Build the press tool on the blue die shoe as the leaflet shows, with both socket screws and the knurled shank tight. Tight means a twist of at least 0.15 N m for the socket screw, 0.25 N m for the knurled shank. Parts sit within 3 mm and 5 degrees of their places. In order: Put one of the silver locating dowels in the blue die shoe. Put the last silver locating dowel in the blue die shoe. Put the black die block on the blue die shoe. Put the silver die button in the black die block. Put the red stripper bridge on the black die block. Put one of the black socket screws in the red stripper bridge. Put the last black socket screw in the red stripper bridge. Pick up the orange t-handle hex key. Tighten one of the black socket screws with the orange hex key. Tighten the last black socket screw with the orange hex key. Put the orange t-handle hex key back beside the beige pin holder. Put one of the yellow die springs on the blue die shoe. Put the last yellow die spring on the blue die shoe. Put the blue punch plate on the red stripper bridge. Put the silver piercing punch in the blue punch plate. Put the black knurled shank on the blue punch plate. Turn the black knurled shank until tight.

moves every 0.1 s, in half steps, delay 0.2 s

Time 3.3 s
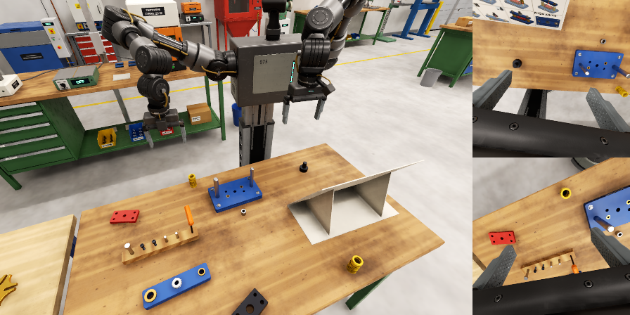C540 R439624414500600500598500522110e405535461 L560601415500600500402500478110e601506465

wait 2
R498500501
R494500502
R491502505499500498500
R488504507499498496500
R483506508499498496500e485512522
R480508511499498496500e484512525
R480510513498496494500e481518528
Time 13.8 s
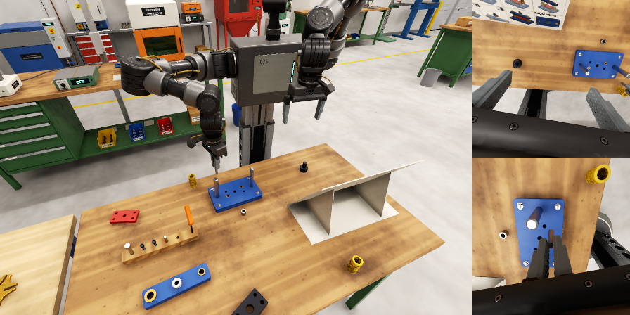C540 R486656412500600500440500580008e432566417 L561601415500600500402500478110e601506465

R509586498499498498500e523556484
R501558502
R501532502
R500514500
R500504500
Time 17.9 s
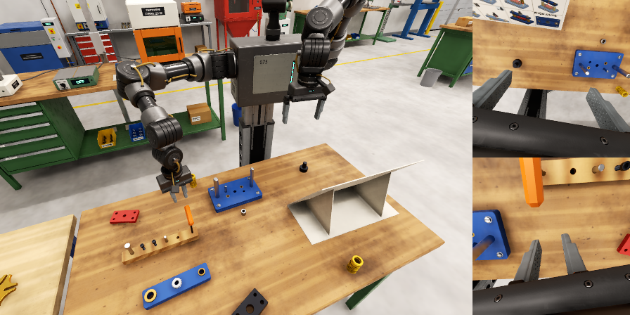C540 R447667376501600501426501433030e422569424 L560601415500600500402500478110e601506465

R467552394497410500500e596562434
R477560416497430502500e596562444 Le500502500
R488562446497456502500
R495554474498478501500
R500534490
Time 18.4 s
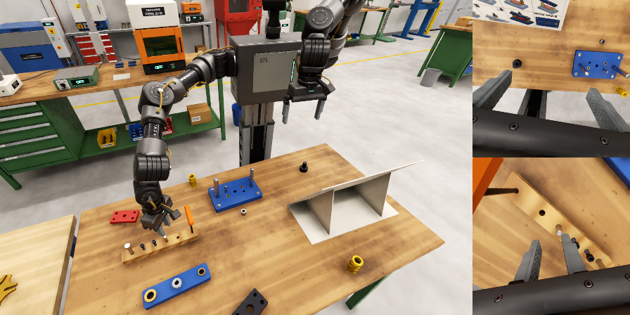C540 R439679353500600501482501402030e443584410 L560602415500600500402500478110e601506464

R502520499
hold
R502502499
hold
hold
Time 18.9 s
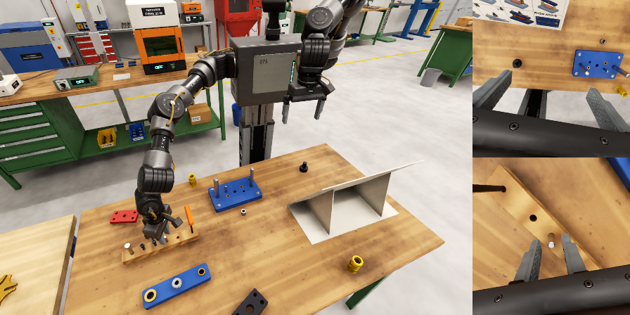C540 R439684352500600500486500401030e446588409 L560601415500600500402500478110e601506465

R500500500500500500470
hold
hold
hold
hold
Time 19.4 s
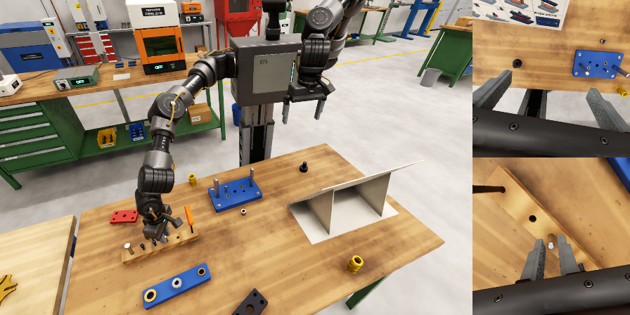C540 R439684352500600500486500401009e447588409 L560601415500600500402500478110e601506464

hold
R501492502
R501476502
R500462500
R500458500
R500452503
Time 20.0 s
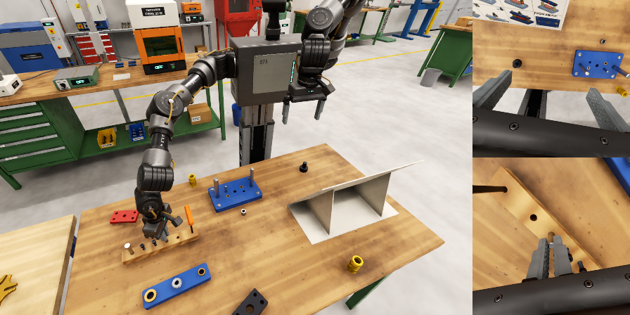C540 R439680351500600500486500401008e445585409 L560601415500600500402500478110e601506464

R501434502
R504410502
R509388508500498500500
R523380520500494500500
R545390538500486500500
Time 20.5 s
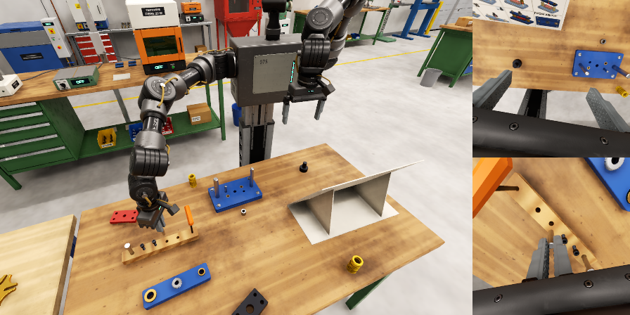C540 R439662352500600500486500401008e440572412 L560601415500600500402500478110e601506464

R567418556503480500500
R585452573503476500500
R597480581503472500500
R603504585502470499500
R605520585502470499500
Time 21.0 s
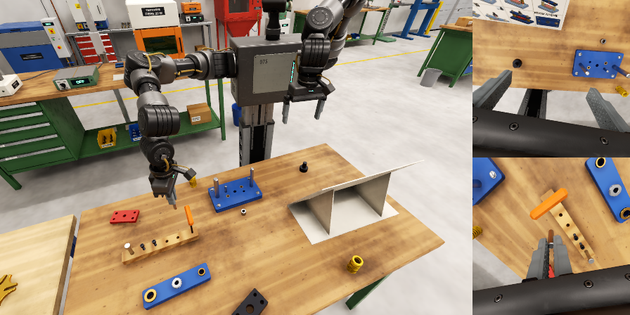C540 R456644366499600500503500400008e431558419 L560601415500600500402500478110e601506464

R604532583502470499500e509504493
R603542585502470499500e520510484
R600550582502470499500e530516476
R598558578502470499500e544526468
R595564578502468499500e554534462
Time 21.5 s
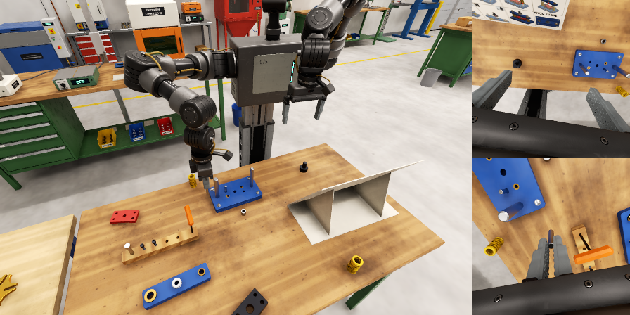C540 R481652387500600500529500404008e434559417 L560601415500600500402500478110e601506465

R591568576502470499500e563538460
R590572575502470499500e575544459
R583572570500472500500e581548461
R571562558499476498500
R555550543500482497500
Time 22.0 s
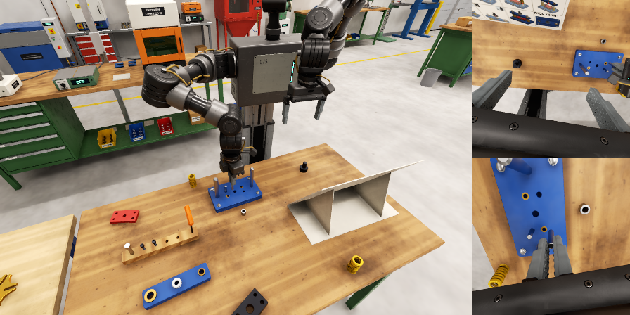C540 R503669405499600500552500415008e451569407 L560601415500600500402500478110e601506464

R532536528
R514524514500494500500
R505512506500498500500
hold
hold
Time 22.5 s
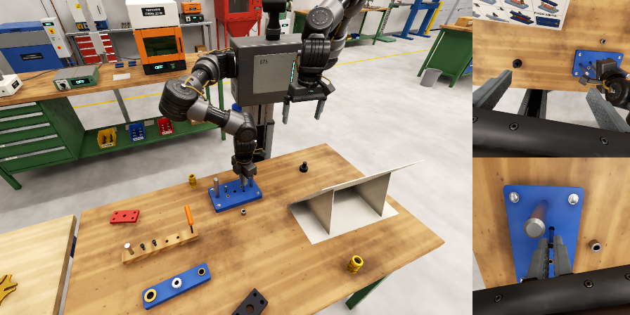C540 R511678412500600500560500420008e460576404 L560601415500600500402500478110e601506465

hold
R500506500
R500514500
R500518500
R500518500
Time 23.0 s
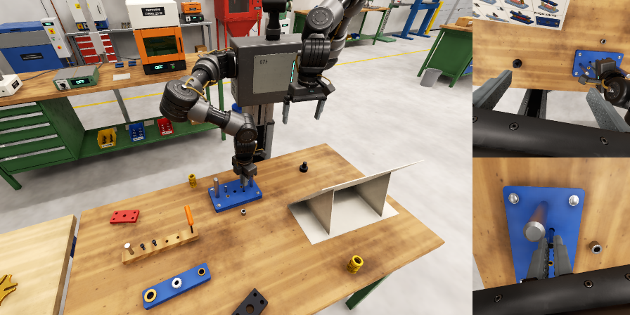C540 R511679412500600500560500420008e460577404 L560601415500600500402500478110e601506465

R500518500
R500518500
hold
R500504500
hold
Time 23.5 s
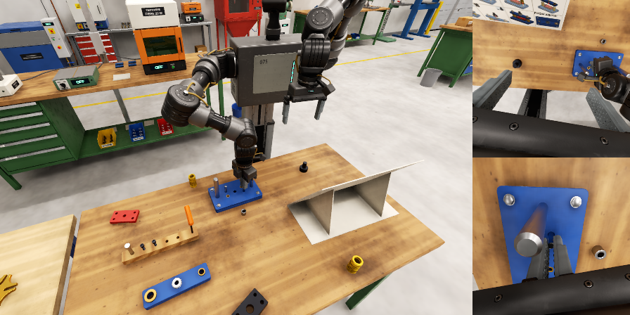C540 R511683412500600500560500420008e460581404 L560601415500600500402500478110e601506465

hold
R500502500500500500540
R500502500500500500540
R500502500500500500540
R500500500500500500540
R500498500500500500540
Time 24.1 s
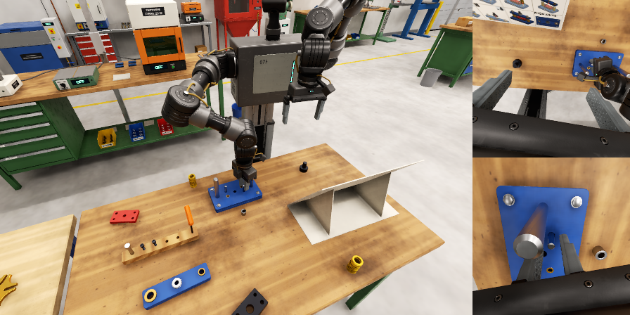C540 R511683412500600500560500420040e460581404 L560601415500600500402500478110e601506465

hold
hold
hold
R500492500
R500480500
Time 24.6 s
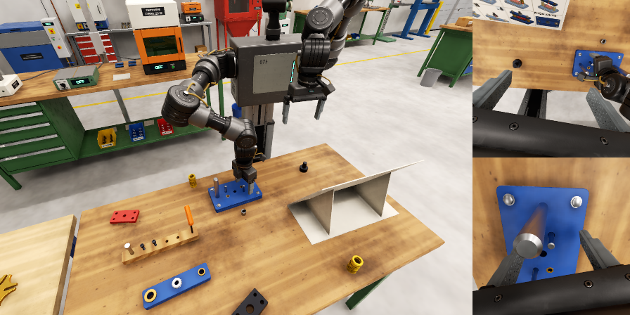C540 R511683412500600500560500420080e460581404 L560601415500600500402500478110e601506465

R499468496500506500500
R493464488500518500500
R484460470500542500500
R473458450500568500500
R464454432500590500500e463464514
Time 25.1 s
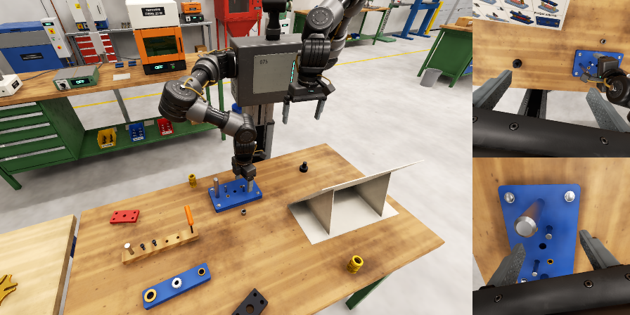C540 R510676409500600500549500413080e457576405 L560601415500600500402500478110e601506465

R460452424500602500500
R458450421500608500500
R457450419500610500500
R457452419500610500500
R457452417500610500500e492478506
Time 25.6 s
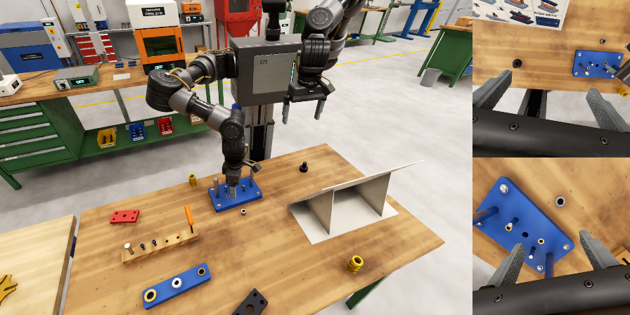C540 R500664390501600500465500406080e448569409 L560601415500600500402500478110e601506465

R459456423501602502500e501466504
R464460432500592503500e508470501
R473472450498570501500e507486499
R484486467498546501500
R490496485498522501500
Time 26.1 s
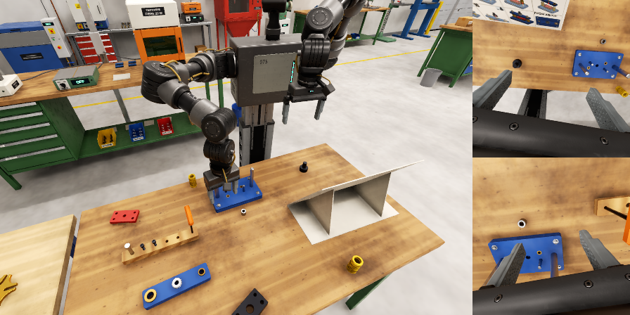C540 R490654372500600500407501463080e447563410 L560601415500600500402500478110e601506464

hold
R499500498
R502500499500500500500
hold
hold
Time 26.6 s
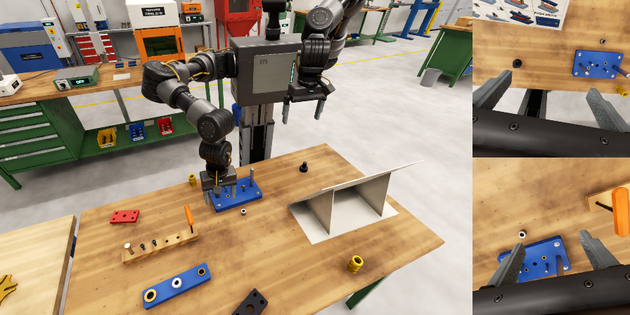C540 R489653370500600500404500473080e448563409 L560601415500600500402500478110e601506464

hold
B500500496
B499500490
B498500482
B497500474
R495500504 B496500466
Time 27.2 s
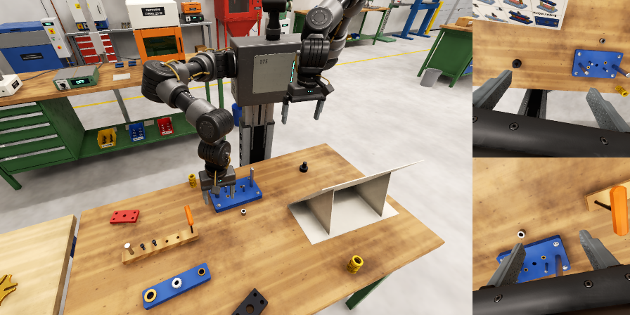C540 R487653371500600500403500475080e444563412 L558601415500600500402500480110e599506463

L496498501 B495500460
B495500454
R498498501 L498500501 B494500448
B493500441
B493500436
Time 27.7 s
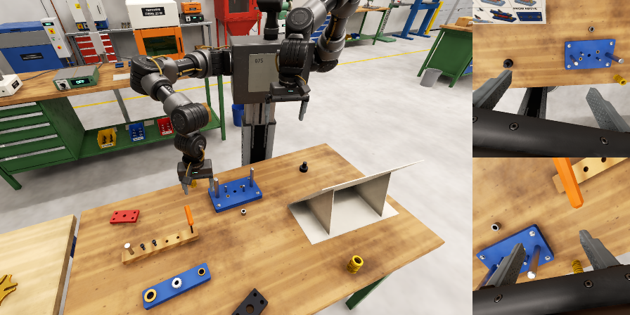C540 R463653384500600500401500489080e427563432 L541601416500600500400500495110e587506458

L498498504 B493500432
B492501427
B491501425
B491501421
R500498503 B491501420
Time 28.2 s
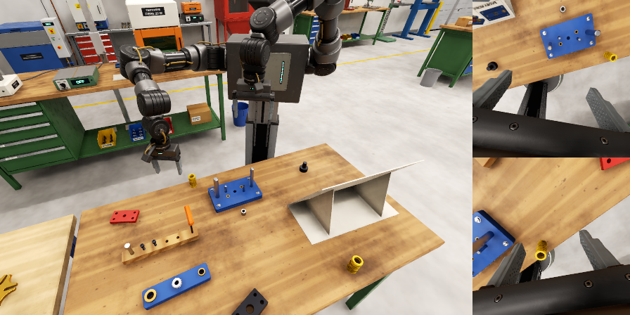C540 R429653412500600500401500515080e405563470 L512601424500600500402500520110e567506452

B491501417
B490501417
L500500500 B490501416
B491501417
B491501419
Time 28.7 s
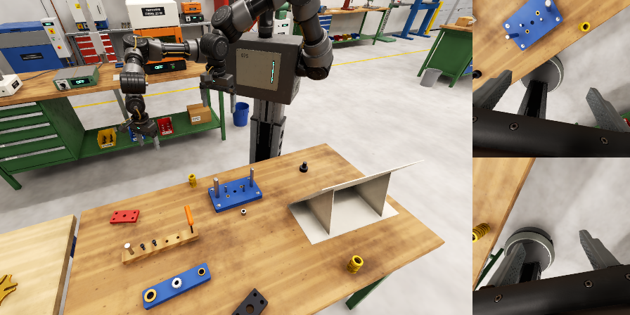C540 R398653458500600500410500544080e393563520 L481601443500600500413500549110e542506453

B491501419
B491501422
B491501424
B492501429
B493501433
